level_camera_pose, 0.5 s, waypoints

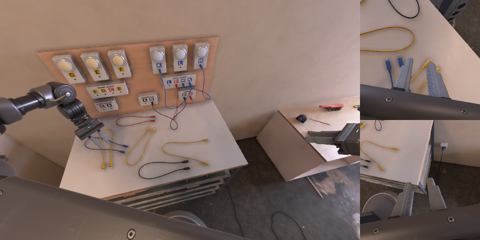R 474 412 265, -38 76 53, 81 -1 58, 25. L -381 592 343, 41 84 -34, -64 0 -77, 25. Base. Head 12 50. Camera 745, 0 77 64, 100 0 0
R619603316462576553581499558025 L405648336541584466436500423025 B500500500 E500500

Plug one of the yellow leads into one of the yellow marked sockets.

L393673324517582446405500470025
